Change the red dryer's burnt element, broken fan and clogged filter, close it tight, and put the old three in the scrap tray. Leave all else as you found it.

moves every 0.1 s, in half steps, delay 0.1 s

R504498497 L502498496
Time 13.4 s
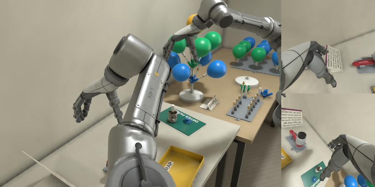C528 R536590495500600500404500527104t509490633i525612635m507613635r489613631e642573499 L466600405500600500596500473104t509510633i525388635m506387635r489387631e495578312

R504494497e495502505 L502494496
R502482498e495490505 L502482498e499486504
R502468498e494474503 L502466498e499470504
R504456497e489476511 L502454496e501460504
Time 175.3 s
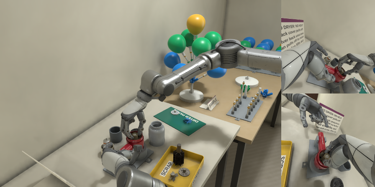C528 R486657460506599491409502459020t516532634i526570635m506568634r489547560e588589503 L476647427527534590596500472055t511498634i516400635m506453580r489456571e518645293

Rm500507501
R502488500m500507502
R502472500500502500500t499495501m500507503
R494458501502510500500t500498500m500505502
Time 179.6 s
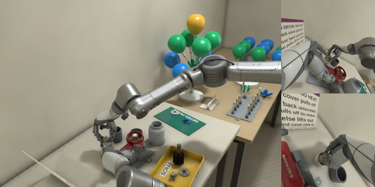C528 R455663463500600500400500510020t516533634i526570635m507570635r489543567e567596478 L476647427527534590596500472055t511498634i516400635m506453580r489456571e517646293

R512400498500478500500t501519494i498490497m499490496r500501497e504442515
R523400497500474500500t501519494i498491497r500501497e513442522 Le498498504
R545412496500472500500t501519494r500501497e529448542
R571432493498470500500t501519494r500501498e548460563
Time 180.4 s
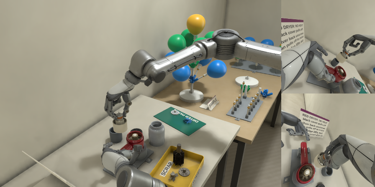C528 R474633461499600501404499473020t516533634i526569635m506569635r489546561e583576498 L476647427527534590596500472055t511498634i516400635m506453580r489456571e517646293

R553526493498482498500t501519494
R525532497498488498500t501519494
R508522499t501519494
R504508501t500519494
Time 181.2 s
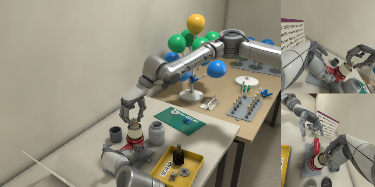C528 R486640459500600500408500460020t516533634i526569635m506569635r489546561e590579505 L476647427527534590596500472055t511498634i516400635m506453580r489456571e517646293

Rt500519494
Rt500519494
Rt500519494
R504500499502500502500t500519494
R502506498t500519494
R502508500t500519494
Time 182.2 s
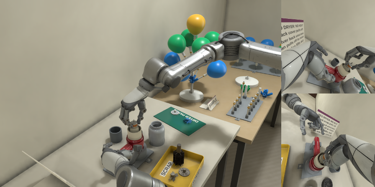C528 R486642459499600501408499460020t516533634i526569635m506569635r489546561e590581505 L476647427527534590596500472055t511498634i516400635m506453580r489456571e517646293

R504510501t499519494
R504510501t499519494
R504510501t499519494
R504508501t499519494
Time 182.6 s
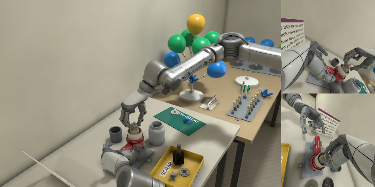C528 R486645459499600501408499460020t516533634i526569635m506569635r489546561e590582505 L476647427527534590596500472055t511498634i516400635m506453580r489456571e517646293

R502508500t499519494
R502508500t499519494
R504506499t499519494
Rt499519494
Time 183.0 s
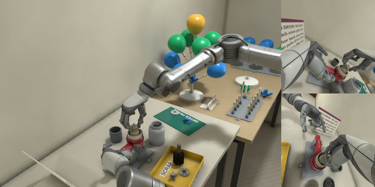C528 R486647459499600501408499460020t516533634i526569635m506569635r489546561e590584505 L476647427527534590596500472055t511498634i516400635m506453580r489456571e517646293

Rt499519494
Rt499519494
R502498500t499519494
Rt499519494
Rt498519494
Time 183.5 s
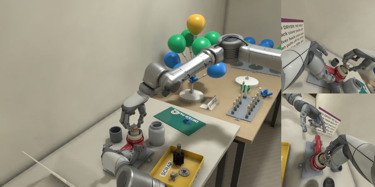C528 R486647459499600501408499460020t516533634i526569635m506569635r489546561e590584505 L476647427527534590596500472055t511498634i516400635m506453580r489456571e517646293

Rt498519494
Rt498519494
Rt498519494
Rt498519494
Rt498519494
Rt498519494
Rt499510497i500495499m500495498
Rt500501500i500499500m500499500
Rt500499500i500501500m500501500
hold
Rt500500499i500501500m500501500
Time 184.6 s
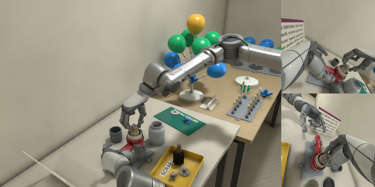C528 R486647459499600501408499460023t515531634i526570635m506570635r489546561e590584505 L476647427527534590596500472055t511498634i516400635m506453580r489456571e517646293

Rt500499500i500501500m500501500
Rt499496500i500505500m500505500
Rt499495500m500506500r500498505
Rm500504500r500497507
Rt500499500r500497507
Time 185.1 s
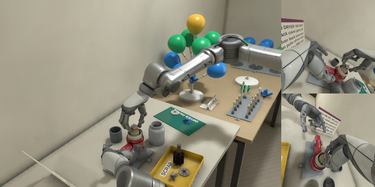C528 R486647459499600501408499460031t515527634i526574635m506574635r489546562e590584505 L476647427527534590596500472055t511498634i516400635m506453580r489456571e517646293

R504488501r500499505
R504472501r500500504
R506450501
R508430503500498500500
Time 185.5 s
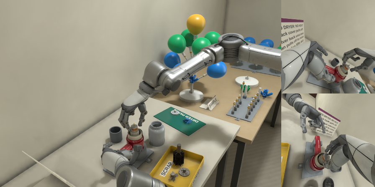C528 R486643459499600501408499460033t515526634i526575635m506576635r489543570e591581505 L476647427527534590596500472055t511498634i516400635m506453580r489456571e517646293

R520428517500494500500
R547448538500490500500
R569480559500488498500e561486540
R578514570500490498500e569502543
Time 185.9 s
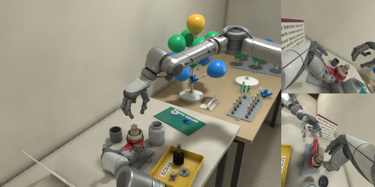C528 R491631463498600501410499456033t515526634i526575635m506576635r489543571e596575509 L476647427527534590596500472055t511498634i516400635m506453580r489456571e517646293

R580538571498490498500e571516541
R580546569498492498500
R580546569500492498500
R580544569500492500500
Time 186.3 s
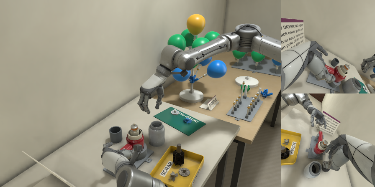C528 R509639480499600501414499449033t515526634i526575635m506576635r489543571e617578520 L476647427527534590596500472055t511498634i516400635m506453580r489456571e517647293

R578544568500492500500
R578544568500492498500
R578546568500492498500e565512514
R578544566500492498500 Le499500504
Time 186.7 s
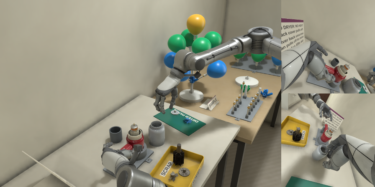C528 R526649495499600501417499444033t515526634i526575635m506576635r489543571e633582525 L476647427527534590596500472055t511498634i516400635m506453580r489456571e517647293

R578542566500492498500
R578542568500492498500
R576550566498492498500
R565552559500492498500
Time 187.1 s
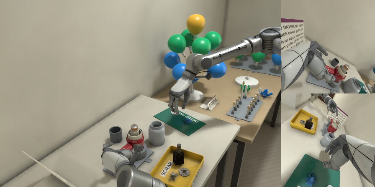C528 R540657508499600501420500440033t515526634i526575635m506576635r489543571e644584526 L476647427527534590596500472055t511498634i516400635m506453580r489456571e517646293

R551554543500492498500
R527548522500494500500
R511536507
R502516500
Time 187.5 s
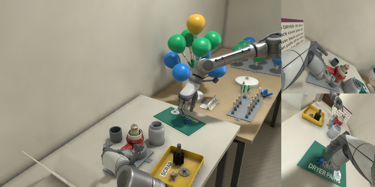C528 R551670517499600500424499435033t515526634i526575635m506576635r489543571e651591526 L476647428526534590596500472055t511498634i516400635m506453580r489456571e517646293

hold
hold
hold
hold
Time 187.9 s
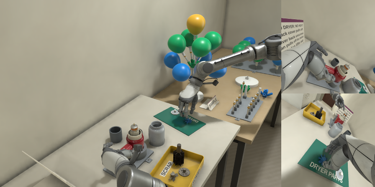C528 R551671518500600500424500435033t515526634i526575635m506576635r489543571e651591526 L476647427526534590596500472055t511498634i516400635m506453580r489456571e517647293

hold
hold
R500498498
R499498496
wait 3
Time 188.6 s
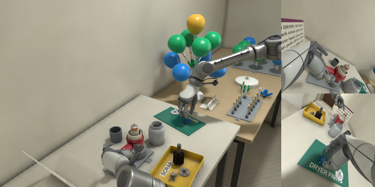C528 R551671517500600500424500435033t515526634i526575635m506576635r489543571e650591526 L476647428526534590596500472055t511498634i516400635m506453580r489456571e517647293

R502512500500498500500t500503500i500497500m500497500
R500524500t501504500i500495500m500495500
R500528498t501504500i500495500m500495500
R500524498t500501500i500499500m500499500
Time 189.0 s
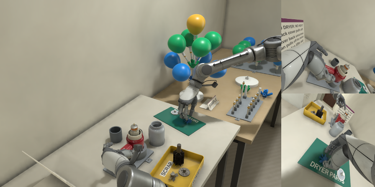C528 R551675517500600500424500434025t515530634i526571635m506571635r489543571e649594526 L476647428526534590596500472055t511498634i516400635m506453580r489456571e517647293

R502514498t501508499i499496499m500497499r500500499
Rt500501500i500499500m500499500r500500501
Rt500504499i499497499m500497499r500500499
Rt500498501i500501501m500500501r500500501
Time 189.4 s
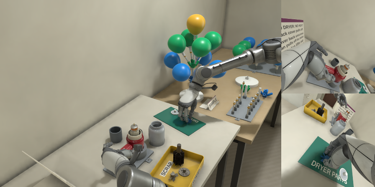C528 R551677517500600500424500435020t516533634i525569635m506569635r489543571e649595526 L476647427526534590596500472055t511498634i516400635m506453580r489456571e517647293

Ri500499500m500499500
Rt500502501i500497501m500496501
Rt501505500i500495500m500495500
Rt501506500i500495500m500495500
Rt501505500i500494500m500494500
Rt500500499i500494500m500497500
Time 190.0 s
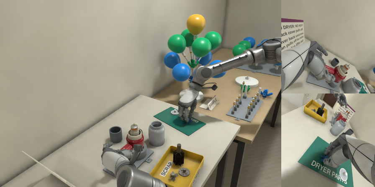C528 R551677517500600500424500435011t516537635i525564636m506565636r489543572e649595526 L476647427526534590596500472055t511498634i516400635m506453580r489456571e517647293

Rt500499499i500494499m500500499
R502500500i500493499
Rt501507499i500499499m500496498r500500499
Rt501510498m500494498r500500497
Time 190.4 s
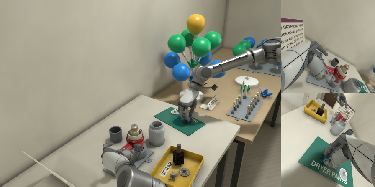C528 R551677518500600500424500435010t516535634i526559636m507564635r489543572e649595526 L476647427526534590596500472055t511498634i516400635m506453580r489456571e517647293

R502496498t501509498
R500480498t501507498i499499499r500500497
R497460496t500506499i499497500r500500497
R482442482500504500500t500505499r500500497e490470501
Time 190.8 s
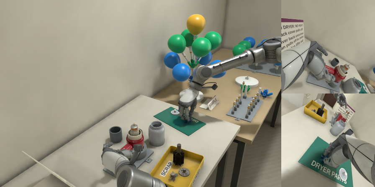C528 R551676518500600500424500434007t517538634i526560635m507563635r489543569e649594526 L476647428527534590596500472055t511498634i516400635m506453580r489456571e517647293

R464434463500508500500e476464501 Le498500504
R446438449500508500500t500507498i500497499m500495499r500501497
R435448437500508500500t500507498
R430448437500508500500t500507498
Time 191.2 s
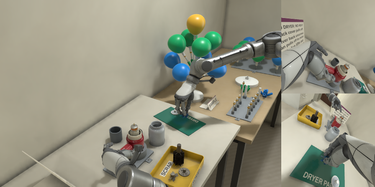C528 R542662509500600500421500438006t516538634i526559636m507562636r489544564e643587526 L476647427526534590596500472055t511498634i516400635m506453580r489456571e517647293

R432452435500508500500t500507498r500501498
R434452435500508500500t500508498e431482489
R434452433500508502500t501508498i499498499r500501499e431478485
R432450435500508502500t501508498
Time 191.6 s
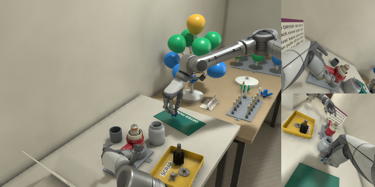C528 R526651496501600500418501443006t516538634i526559636m507562636r489545562e629582524 L476646428526534590596500472055t511498634i516400635m506453580r489456571e517647293

R432452435500508500500t501508498r500501499
R431448437500508502500t501508498
R434452435500508502500t501508497m499494497
R433450437500508502500t501508497i499497498
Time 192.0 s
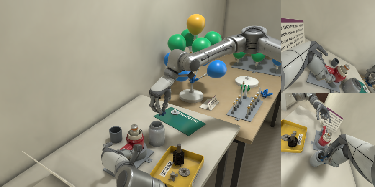C528 R513643483501600500415501448006t517538634i526559636m507563636r489546561e618579520 L476647427526534590596500472055t511498634i516400635m506453580r489456571e517647293

R432452435502508502500t501508497r500500499e422478462
R432452435502508502500t500508498i499497499e425474458
R433454437500508502500e427478454
R441480442500510502500t500508498e433494455
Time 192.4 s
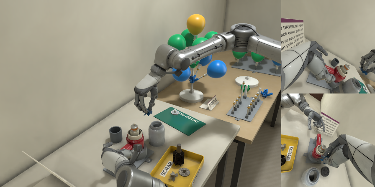C528 R498632470500600500412500453006t517538634i525559635m506562636r489546561e602574513 L476646427527534590596500472055t511498634i516400635m506453580r489456571e517646293

R448506451500510502500t500508498
R470526470500508502500t500508498
R491532489t500509498
R504522501t500509497i500497499
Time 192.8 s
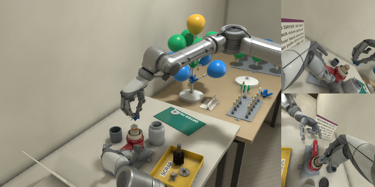C528 R486633459500600500409500459006t517538634i525559635m506562636r489546560e590576505 L476647427527534590596500472055t511498634i516400635m506453580r489456571e517647293

Rt500509497
Rt500508497
Rt500508498
Rt500508498
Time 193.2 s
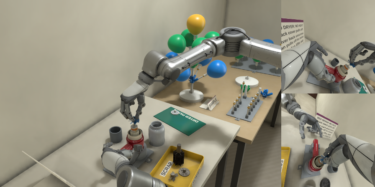C528 R486635459500600500409500459005t517539634i526559635m506562636r489546560e590576505 L476647427527534590596500472055t511498634i516400635m506453580r489456571e517647293

Rt500508498
Rt500508497
Rt500508497
Rt499508498
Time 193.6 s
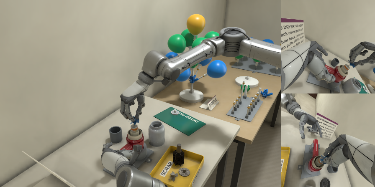C528 R486635459500600500409500459005t517539634i526559635m506562636r489546560e590576505 L476647427527534590596500472055t511498634i516400635m506453580r489456571e517647293

Rt499508498
Rt499508498
R504498502t499508497
Rt499508497
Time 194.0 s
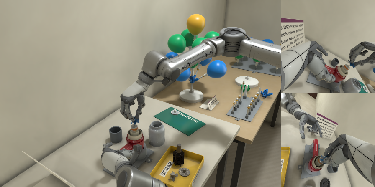C528 R486635459500600500409500459006t517539634i526559635m506562636r489546560e590576505 L476647427527534590596500472055t511498634i516400635m506453580r489456571e517647293

Rt499508497
Rt499508498
Rt499508498
R504498501496500501500t499508498
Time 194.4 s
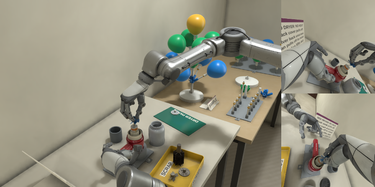C528 R486635459500600500409500459006t517539634i526559635m506562636r489546560e590576505 L476647427527534590596500472055t511498634i516400635m506453580r489456571e517647293

R506500501488500502500t499508498
R506500503483500504500t499508498
R504500502481500504500t499508497
R504500502485500504500t499508497
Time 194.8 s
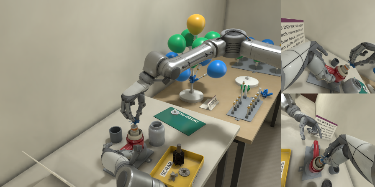C528 R486636459498600493409495459006t517539634i526559635m506562636r489546560e592579507 L476647427527534590596500472055t511498634i516400635m506453580r489456571e517647293

Rt499508497
Rt499508498
Rt499508498
Rt499508498
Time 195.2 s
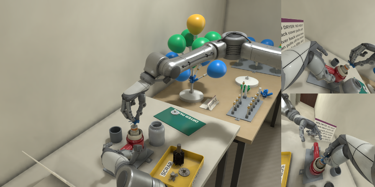C528 R486636459496599486409491460006t517539634i526559635m506562636r489546560e594581508 L476647427527534590596500472055t511498634i516400635m506453580r489456571e517647293

Rt499508498
Rt499508497
Rt499508497
Rt498508497
R502500498t498508498
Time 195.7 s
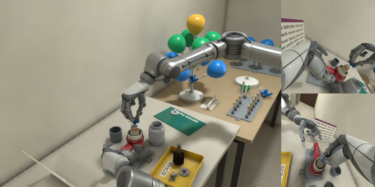C528 R486636459496599486409491460005t517539634i526559635m506562636r489546560e594581508 L476647427527534590596500472055t511498634i516400635m506453580r489456571e517647293

R502502498500500498500t498508498
R502506500t498508498
R504506501t498508497
R504508501t498508497
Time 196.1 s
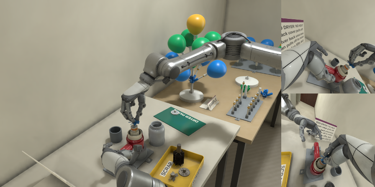C528 R486637459498599486409492460006t517539634i526559635m506562636r489546560e593582507 L476647427527534590596500472055t511498634i516400635m506453580r489456571e517647293

R504508501t498508497
R504510501t498508498
R504510501t498508498
R504510501t498508498
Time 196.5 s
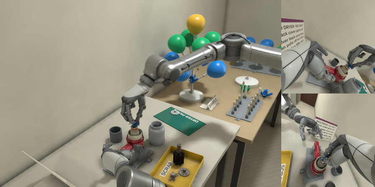C528 R486639459498599486409492460006t517538634i526559635m506562636r489546560e593583508 L476647427527534590596500472055t511498634i516400635m506453580r489456571e517647293

Rt498508497m501495498
Rt498509497
Rt498508497
Rt498508497m500496498
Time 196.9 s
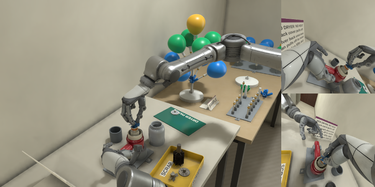C528 R486640459497599486409492460006t517538634i526558635m507562635r489546560e593584508 L476647427527534590596500472055t511498634i516400635m506453580r489456571e517647293

R502506500t498508497
R502510500t498508498
R504516501t498509498m499495499
R504522501t498509498i499499500e494508497
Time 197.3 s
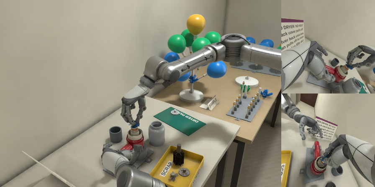C528 R486640459497599486409492460006t517538634i526558635m507562635r489546560e593584507 L476646427526534590596500472055t511498634i516400635m506453580r489456571e517647293

R504528502t498508498
R504534502t501508498i499497499m500495498
R504540502
hold
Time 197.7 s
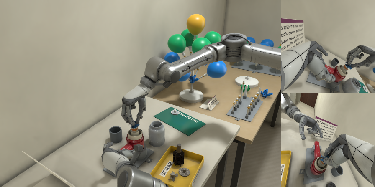C528 R486640459496599486409491460005t517539634i525558635m507562635r489546560e593584507 L477646427526534590596500472055t511498634i516400635m506453580r489456571e517646293

hold
R504536502t501508498
R504526502t500504499i500499499m500497499
R504516502t500499500i500501500m500499500
R504506502m500501500
